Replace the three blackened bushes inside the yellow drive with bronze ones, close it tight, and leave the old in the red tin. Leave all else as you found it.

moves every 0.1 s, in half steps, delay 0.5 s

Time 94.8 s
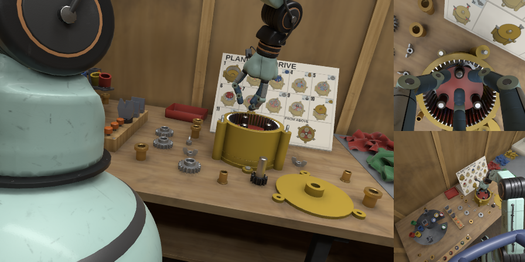C521 R546550448491597524598513483028t500477646i519511645m482510645e500439385

R498546499t500502500i498498500m503499500
R501544498t500505500i495497500m505497500
R500532500t500505500
R500516500t500505500i495497500m505497500
Rt500505500i495497500m505497500
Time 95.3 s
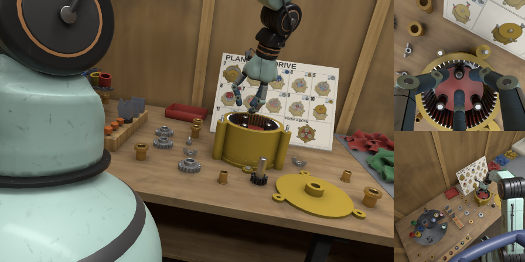C521 R546552448492597524598513482034t500474647i521513647m478512647e501440386

Rt500505500i495497500m505497500
R500500500t500505500i495497500m505497500
Rt500502499i497498498m503498498
Rt500505497i493496496m507496496
Rt500508496i489494494m511494494
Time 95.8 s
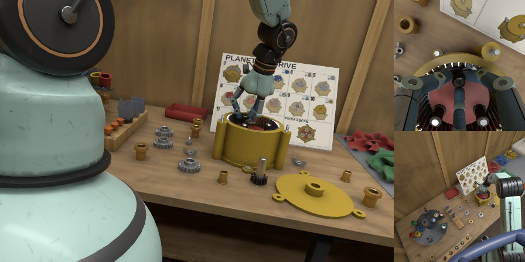C521 R546561448492597524597513482023t500480647i517510647m483510647e503444389

Rt500508496
Rm510494495
hold
hold
R500490500
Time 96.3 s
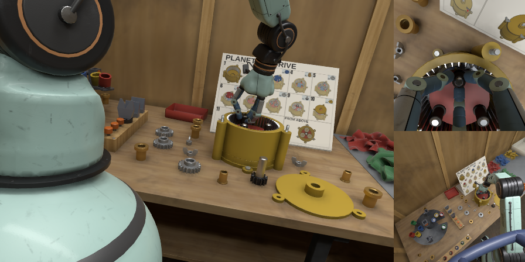C521 R546561448492597524597513482017t500483647i514508647m486508647e503444389

R500478500
R500462500
R499452502
R491452513500498500500
R481460528500496500500
R462474555500492500500
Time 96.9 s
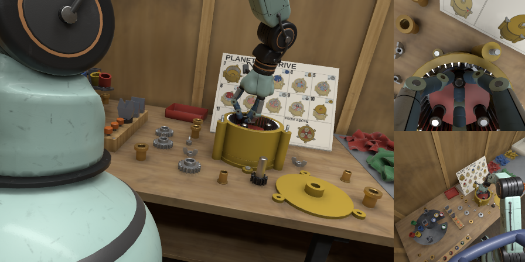C521 R546561448492597524597513482015t500483646i513508647m487507647e503444389

R445492579500490500500
R432500595500486500500
R426502603502486501500
R426506601502486501500
R426514603500484500500
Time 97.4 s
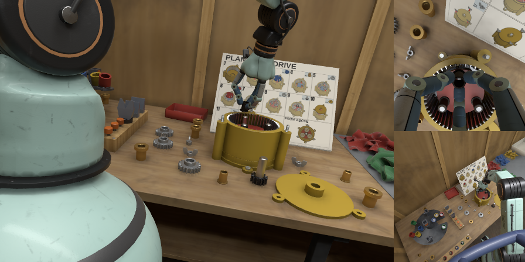C521 R544549451492597524598513483015t500484646i513508647m487507647e499439386

R427528604500484500500
R429540601502486501500
R429548596502486501500
R430550594502484501500
R437548589502486501500
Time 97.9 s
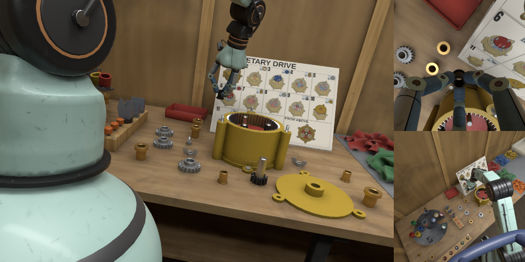C521 R526549475489597523599513495015t500484646i513508647m487507647e493446398

R445544579502488501500
R459532557502492501500
R474520536502494501500
R488510519
R496504507
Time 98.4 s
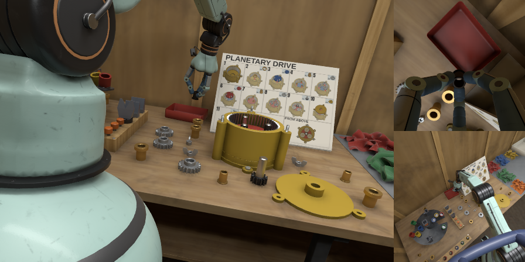C521 R507559502486597520599513509015t500484646i513508647m487507647e487466414

R499498502503500499500
hold
hold
R496508498
R490516497
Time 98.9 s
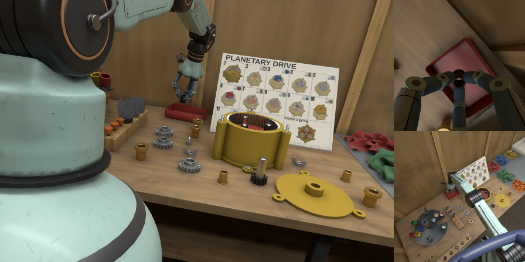C521 R497567515484597519598513516015t500484646i513508647m487507647e484486423

R488528498
R490538497
R496544498
R500542500
R500536500
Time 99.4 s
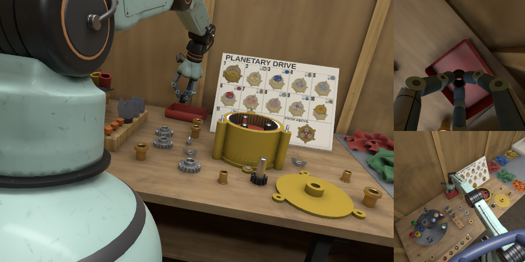C521 R497567515484597520598513516015t500484646i513508647m487507647e483485422

R500524500t500505498i492495496m507496496
R500512500t500502500i497498499m502498499
R500504500t500499500i501501500m499501500
Rt500497500i503502500m497502500
Rt500495499i504503499m496503500
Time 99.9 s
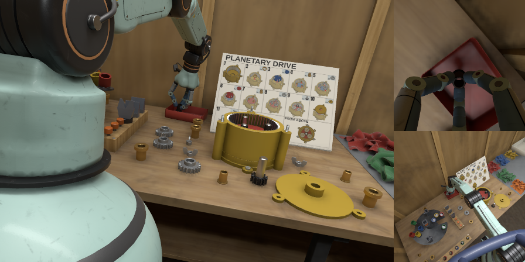C521 R495577515484597520598513516015t500484646i513508647m487507647e483489423

Rt500494500i505504500m493504500
Rt500498500i504502500m495502500
Ri502501500m497501500
Rt500501500
hold
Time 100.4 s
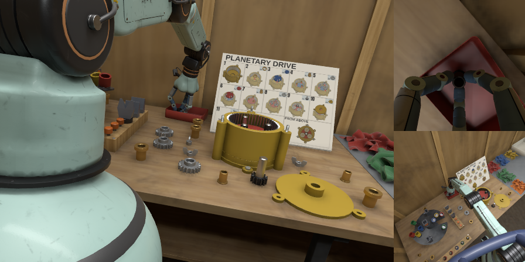C521 R495580515484597520598513516019t500482647i515508647m486508647e483491424

hold
R500488500
R501472498t500499500
R501452494
R505440482i501501500m500501500
R514444451496502498500
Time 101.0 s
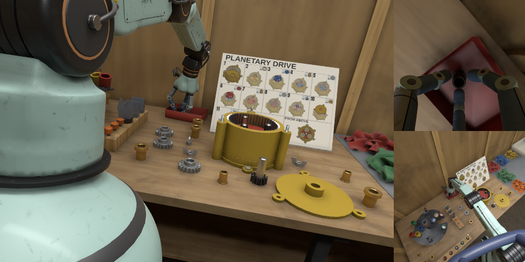C521 R495580515484597520598513516029t500478646i519511647m480511647e483491424

R522460419495504497500t500499500i501501500m499501500
R529468398495504497500
R532470388493504496500t500498500i501501500
R533470382491506495500t500499500m499500500
R533472382491504495500t500499500i501501500
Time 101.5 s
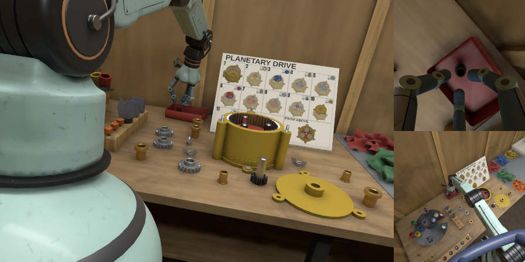C521 R495570512484597520598513516030t500477646i520511647m480512647e483482422

R533470382493504496500i501500500
R534470384493504496500t500499500i501500500m499501500
R532470383491504495500
R532472383491504495500t500499500i501501500m498501500
R533472386493504496500t500499500
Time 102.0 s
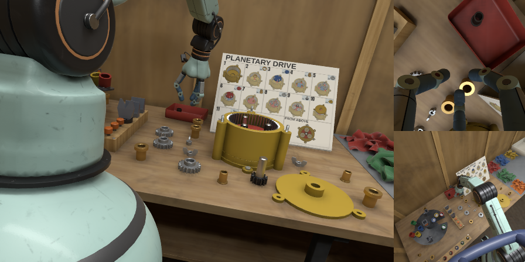C521 R504561483488598516599510511033t500475646i521513647m479512647e484454408

R535472383493506496500t500499500i501501500
R535476383491506495500t500499500
R534484384491504495500t500499500i502501500m499501500
R535500383491504495500t500499500
R533520386490504497500t500498500m499501500
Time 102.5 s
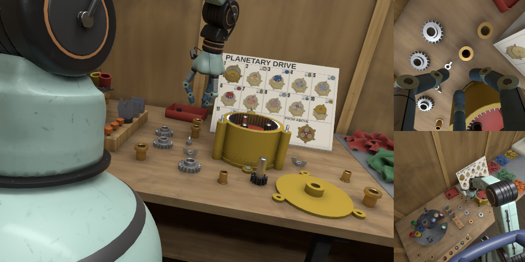C521 R512554452493599512600506507036t500474646i522513647m478513647e484436391

R530552396490504497500t500499500
R527576410493506496500t500499500i501500500m499500500
R522580428493506496500
R517570441493504496500
R511548458
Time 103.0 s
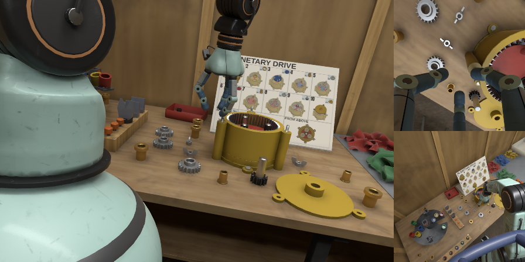C521 R521550420497600506600503502039t500473646i524514647m476514647e483425375

R507530474
R503514490499500497500
hold
R500500500
hold
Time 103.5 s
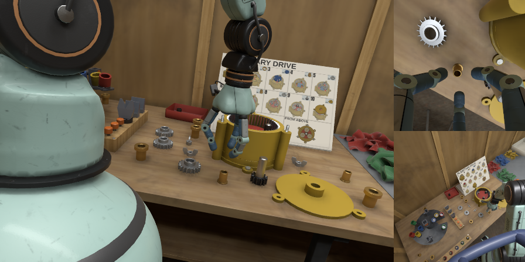C521 R527569399499600501600501498041t500471647i525514647m475514647e493429376

hold
R501510498
R499522497
R499536497
R501544498t500505500i495497500m505497500
R501538498
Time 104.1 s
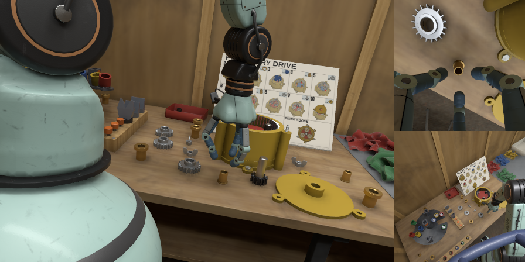C521 R528571397500600500600500498041t500471647i525514647m475514647e495431377

R501526498t500505500i495497500m505497500
R498512499t500505500i495497500m505497500
Rt500505500i495497500m505497500
R500500500t500505500i495497500m505497500
Rt500505500i495497499m506497499
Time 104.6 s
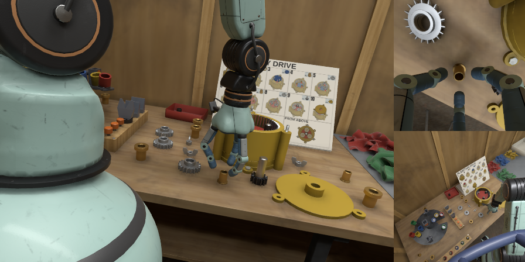C521 R528578397500600500600500498040t500472647i524514647m476514647e500436381

Rt500505500i495497499m506497499
Rt500505500i495497500m505497500
Rt500502499i497499499m503498499
Rt500505497i493496496m507496496
Rt500507495i490494493m510494493
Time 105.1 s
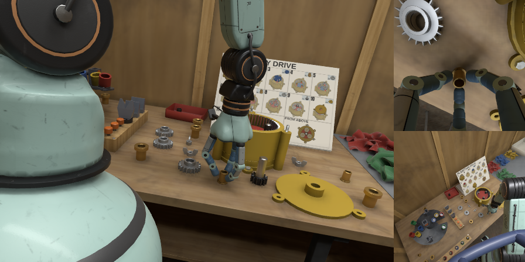C521 R528582396500600500600500498022t500481647i517509647m484509647e502438382

Rt500507496i490494494
Ri491495495m509495495
hold
R500498500
R500488500
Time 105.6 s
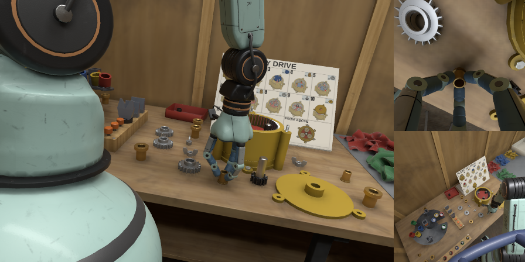C521 R528582396500600500600500498016t500484647i514508647m487507647e502438382

R501474503
R504450514500502500500
R508428524500504500500
R513410541499506502500
R519398555499508502500
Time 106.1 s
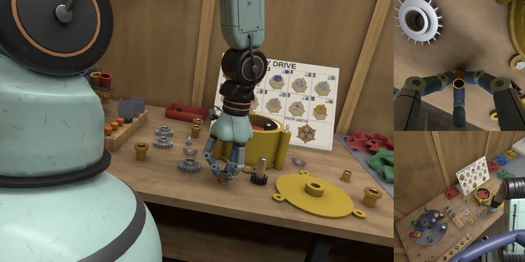C521 R528581396500600500600500498015t500484646i513508646m487507646e502438382

R523402564500508500500
R527418573500508500500
R534450590500510500500
R538480608500510500500
R540502613500508500500
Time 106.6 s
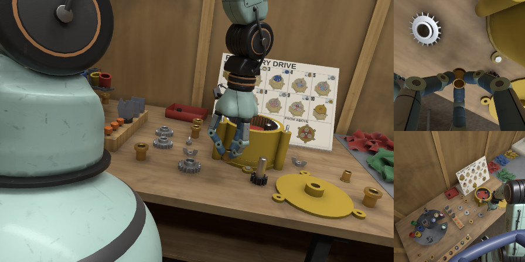C521 R530566401500600500600500495015t500484646i513508646m487507646e493430376

R539508611502508501500
R536510600502508501500
R529510583
R518514552501502498500
R509516525503502499500
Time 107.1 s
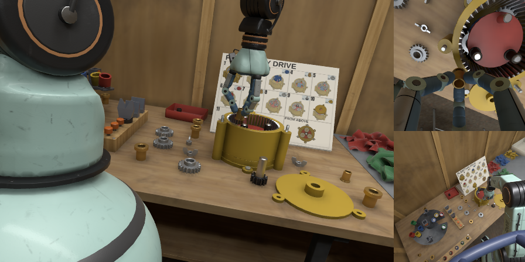C521 R538548423500600499599500486015t500484646i513508646m487507646e490430378

R503512508
Ri492494495
R500500500
hold
hold
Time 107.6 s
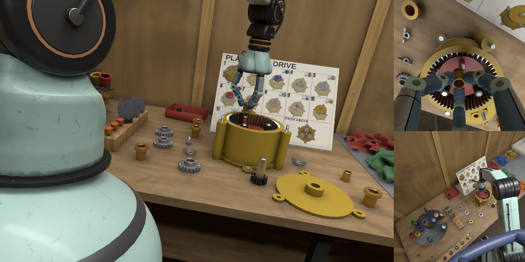C521 R546551447500600499598500481015t500484646i513508646m487507646e498443392

R503504499
R504506497
R503508499
R502510501
R500512500
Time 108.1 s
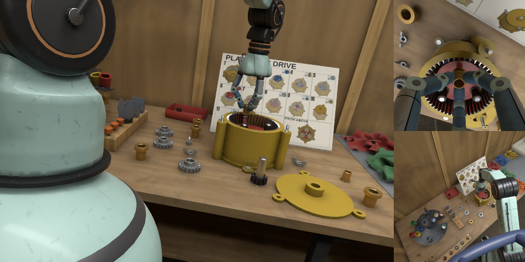C521 R546552448500600500598500480015t500484646i514507646m487507646e499444393

R500510500
R500510500
R500512500
R500512500
R500512500
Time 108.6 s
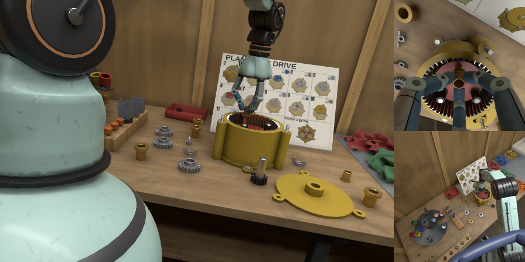C521 R547554448500600500598500481015t500484646i514507646m487507646e499445393

R500510500
R500510500
R500510500i492495496
R501510498
R501510498
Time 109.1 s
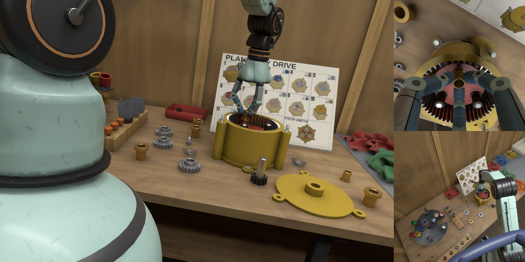C521 R547557448500600500598500481015t500484646i514507646m487507646e500446394

R500510500
hold
hold
hold
Rt500504499i496498498m504497498
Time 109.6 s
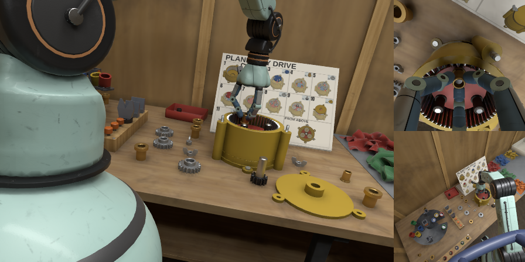C521 R547560448500600500598500481015t500484646i514507646m487507646e500448395

Rt500499500i500499500m501500500
Rt500498500i502501500m498501500
R502502501t500496500i504502500m497502500
Rt500496500i505503500m496503500
Rm497502500
Rt500499500i505502501
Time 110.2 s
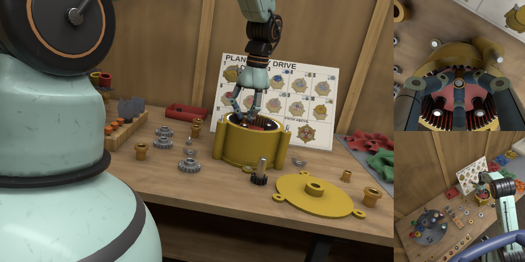C521 R547561448500600500598500481015t500483646i514507646m487507646e501448395

Ri506502502
hold
Ri507502502
hold
Ri508502502
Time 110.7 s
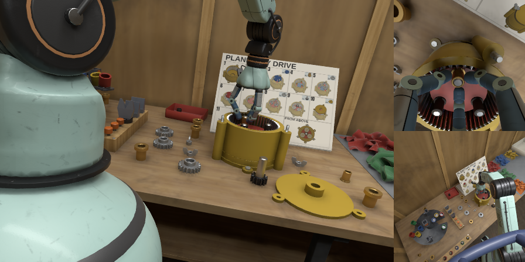C521 R547561448500600500598500481023t500478647i515509645m483509646e501448395

hold
R501496503i508502502
R501488503i509502502
R503474499498500499500t500499500i510503502m497502500
R508458493499500497500i508503502
R519456481498500490500t500498500i501502500m496502500
R535470464495500479500t500498500i497500499
R546482456493500474500t500498500m498501500
R546490456493500474500m499501500
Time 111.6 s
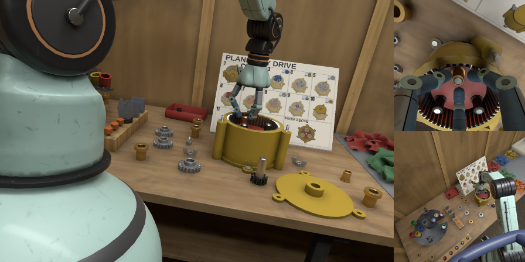C521 R547559448500600500598500480028t500478647i521511646m483510646e501448395

R537494463494500477500i498500500
R525496477497500485500
R513498489497500492500i499500500
R505500494
hold
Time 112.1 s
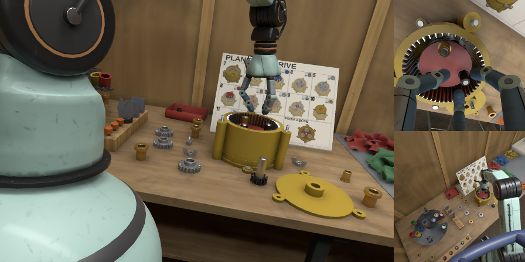C521 R555551440515599497597485481034t500475647i523513647m478512646e498441390

hold
hold
R500512500
R498526499
R498540499
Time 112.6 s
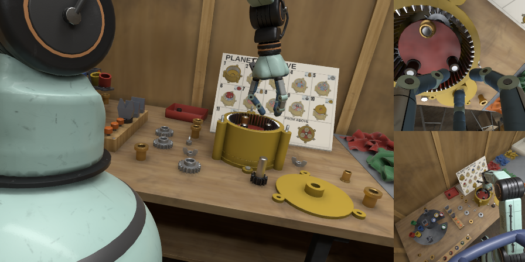C521 R561550435525597495595474481034t500475647i522513647m478512646e497439388

R499546502t500505500i496497500m504498500
R500540500
R500526500501500498500t500505500i496497500m504498500
R500512500t500505500i496498500m504498500
Rt500505500i496498500m504498500
R500502500t500505500i496498500m504498500
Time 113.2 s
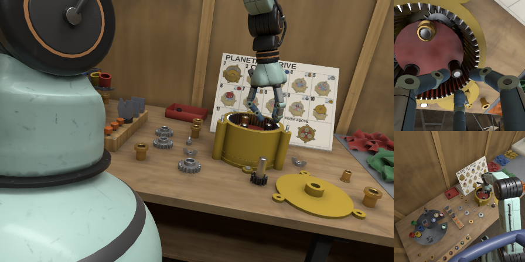C521 R560556435525597495595474481034t500475647i522513647m478512646e498441389

Rt500501500i495498500m504498500
Rt500499500i495497500m504497500
Rt500504498i497498498m503498498
Rt500508497i493496496m507496496
Rt500510496i491495494m509495494
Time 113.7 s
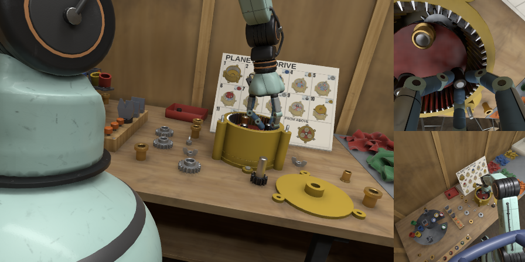C521 R560561436526597495595474481020t500483647i516509647m484509647e500444392

hold
hold
R500488500
R500474500
R500460500
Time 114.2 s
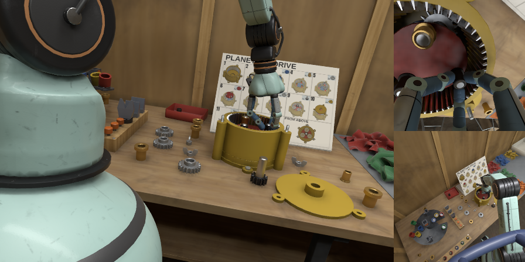C521 R560561436526597495595474481016t500484647i514508647m486508646e500444392

R499452502
R494452511
R486458522500496500500
R467468546500492500500
R451478567499488502500
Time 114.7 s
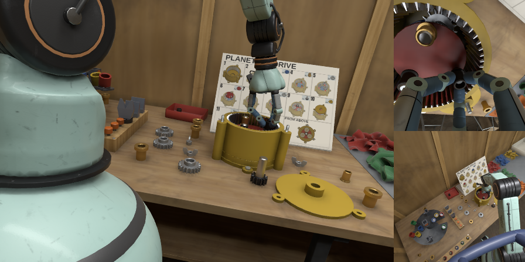C521 R560558436526597495595474481015t500485646i513508646m486508646e499443391

R440486584500484500500i493494496
R433488594500482500500
R429492596500482500500
R430496594500484500500
R429500596500484500500
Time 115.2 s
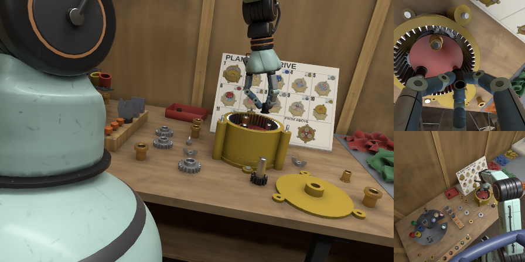C521 R555547443526597496595474485015t500485646i513508646m486508646e494439389

R430502594502482501500
R429502596502482501500
R431506597502482501500
R434522592500482500500
R436542588500482500500
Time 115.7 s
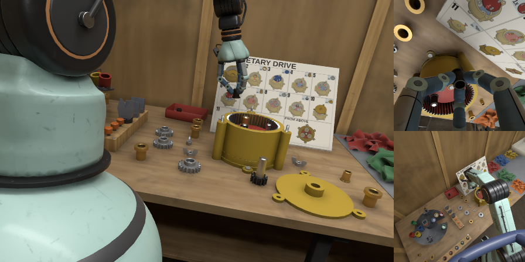C521 R537544468526596499596474500015t500485646i514507646m486508646e487444398

R441562582502482501500
R446572573502482501500
R457566561502484501500
R462558550502486501500
R474542536503490499500
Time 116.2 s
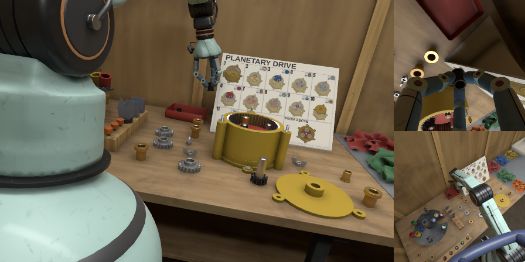C521 R518548493526596503595474516015t500485646i514507646m486508646e480457411

R484526521
R495510509502498501500
hold
Rm507495496
R500498500
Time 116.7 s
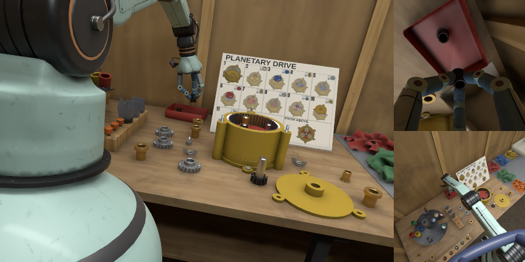C521 R505564511525597507592474529015t500485646i514507646m486508646e475480423

R498500499
R495506497
R492514494
R490526493
R490538493
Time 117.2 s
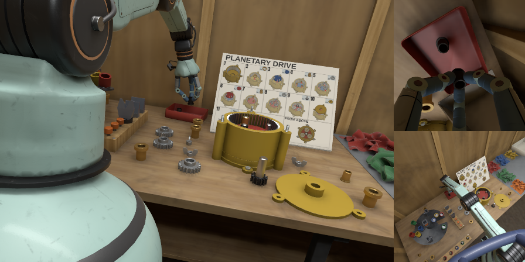C521 R504566513524597508592474531015t500485646i514507646m486508646e474485425

R493544496
R498544499
R500534500
R500526500t500506497i494495497m506496498
R500512500t500502499i498498499m502499499
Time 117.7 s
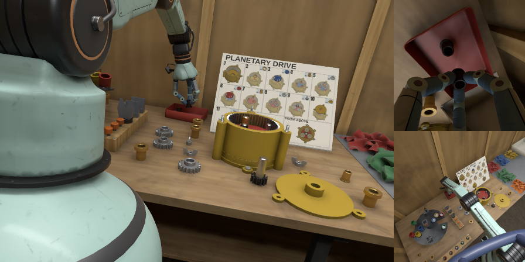C521 R502571511524597508592474531015t500485646i514507646m486508646e474484424

Rt500499500i501501500m499501500
Rt500497500i503502500m497501500
Rt500495500i504502500m496502500
Rt500494500i505503500m495503500
Ri503502500m497502500
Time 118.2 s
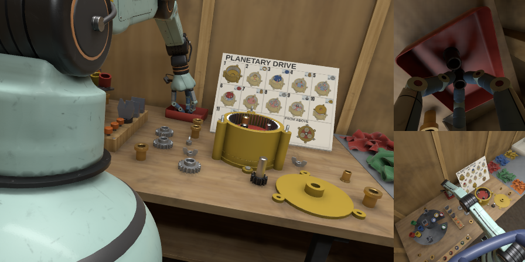C521 R502580511524597508592474531015t500485646i514507646m486508646e473490426

Rt500498500
hold
hold
R500488500
R500470500i501501500
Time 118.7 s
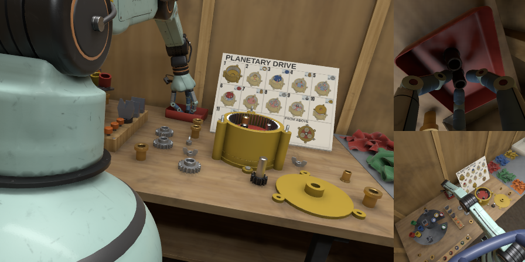C521 R502580511524597508592474531027t500478647i518510646m481510646e473490426

R504446497
R511428492t500499500m499501500
R528416476499504502500
R546410461498506504500i501500500
R559404452497508505500
R565404446497508505500t500499500
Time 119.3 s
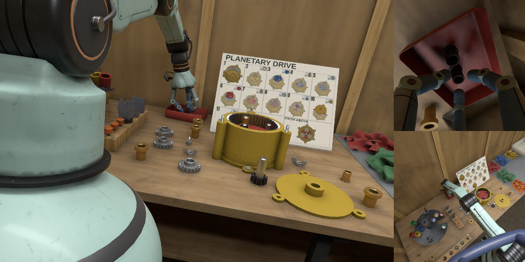C521 R502576511524597508592474531029t500477647i519511646m480511646e473488425

R572412441497508505500m499500500
R575428435496508507500t500499500i501501500m499501500
R586454427496508507500
R595478419499508506500t500499500i501501500m499501500
R598494416499508506500
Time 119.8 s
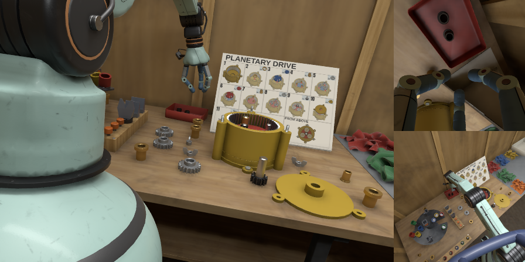C521 R513552502522597507594477527031t500476647i521512646m480512646e478469418

R601500415497508505500t500499500i501501500
R598508416497508505500m499500500
R595516419498508504500t500499500
R596528417500508504500i501500500
R592538419499508506500t500499500i501500500m499501500
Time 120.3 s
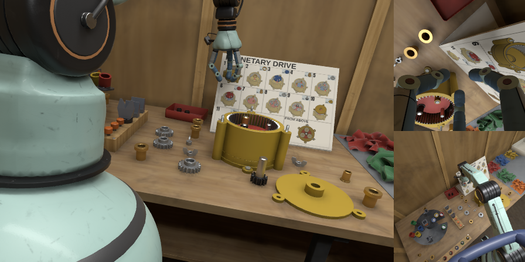C521 R535538482517599504596483520034t500475647i522513646m478513646e488453406

R593544422497508505500t500499500
R592548424498508504500t500499500m499501500
R588548422500508504500
R589548420500508504500t500499500i501501500m499500500
R591546421500508504500
